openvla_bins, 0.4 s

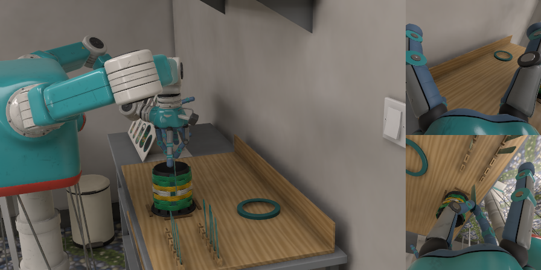R -75 49 1375, 5 96 29, -100 4 5, 0, tips 0 -6 123, 88 0 115, 0 5 123, -87 0 116. L -61 -42 1814, 90 22 -38, -25 -46 -85, 126, tips 0 94 109, 92 0 111, 0 -94 110, -95 0 109. Base. Camera 1492, -4 -96 -29

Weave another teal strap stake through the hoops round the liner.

138 79 181 132 175 143 0 128 128 128 129 128 127 128 128 128 129 128 128 128 128 128 128 128 128 255 128 128 128 128 128 128 128 128 128 128 128 128 128 128 128
